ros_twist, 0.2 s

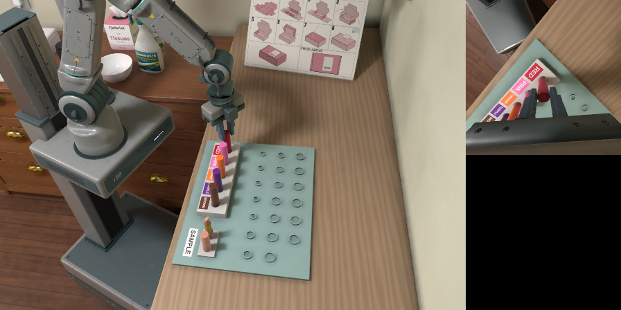R 424 153 102, 1 1 -100, 34 94 1, 22. Camera 927 -548 912, -39 57 -72, 86 51 -6

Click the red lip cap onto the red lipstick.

twist: {linear: {x: 0.000, y: 0.000, z: 0.000}, angular: {x: 0.00, y: 0.00, z: 0.00}}
gripper: {position: 0.042}
